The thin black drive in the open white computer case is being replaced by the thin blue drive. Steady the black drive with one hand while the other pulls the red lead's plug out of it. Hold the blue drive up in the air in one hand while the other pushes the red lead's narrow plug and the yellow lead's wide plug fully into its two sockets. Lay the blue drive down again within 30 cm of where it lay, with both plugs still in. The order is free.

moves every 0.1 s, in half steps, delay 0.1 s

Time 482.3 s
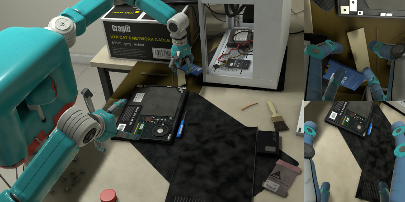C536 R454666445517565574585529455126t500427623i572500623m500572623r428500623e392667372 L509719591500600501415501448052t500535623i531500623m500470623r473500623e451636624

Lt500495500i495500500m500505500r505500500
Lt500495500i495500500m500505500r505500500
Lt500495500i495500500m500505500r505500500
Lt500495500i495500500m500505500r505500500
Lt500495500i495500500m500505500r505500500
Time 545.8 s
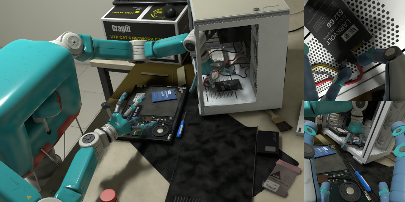C536 R466700504569495572565548441126t500427623i572500623m500572623r428500623e409700397 L536725566527596502506500400017t500515611i594500610m500485611r410500614e464697600

L500504502500502500500
hold
hold
hold
hold
L500500500
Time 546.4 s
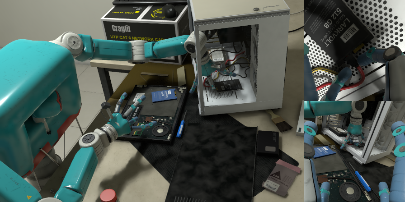C536 R466700504569495572565548441126t500427623i572500623m500572623r428500623e409700397 L536727566526597502504501400017t500515611i594500610m500485611r410500614e463698600

L500502500
L500504500
L500506500
L502508500
L502506502
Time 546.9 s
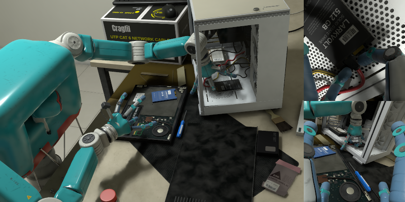C536 R466700504569495572565548441126t500427623i572500623m500572623r428500623e409700397 L537729566526597502504501400016t500515611i594500610m500485611r410500614e463698600

L500506502
L500508500
L498498500m500498502
hold
Lm500498502
